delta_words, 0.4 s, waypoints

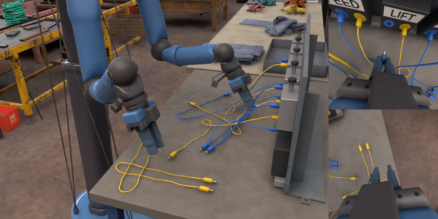R -43 509 767, 33 93 -17, -45 -1 -89, 24. L 314 594 1185, 46 87 -18, -37 0 -93, 13. Base. Camera 681, -2 46 89, 100 4 0

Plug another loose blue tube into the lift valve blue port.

R right 0 L right 60 down 10 near 23 tipaway 0 close 13 B500500500
